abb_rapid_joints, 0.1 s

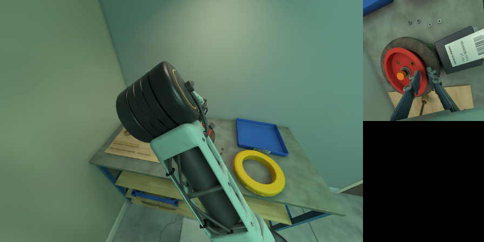R joints -68 39 -59 112 46 40 76, 510 165 1036, 24 -1 -97, -97 2 -25, 24. Torso joints 448. Base. Camera 2 151 1593, 74 14 -65, 19 -98 0
MoveAbsJ [-68.1,38.7,-59.5,112.1,45.5,40.0,76.4], vmax, fine, tool0;
g_MoveTo 24.2;
Set_torso [448.3];
Set_base [0.0,0.0,0.0];

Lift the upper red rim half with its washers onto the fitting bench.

MoveAbsJ [-68.2,38.6,-58.3,114.0,47.2,36.0,75.1], vmax, fine, tool0;
g_MoveTo 20.5;
Set_base [-0.2,0.0,0.0];
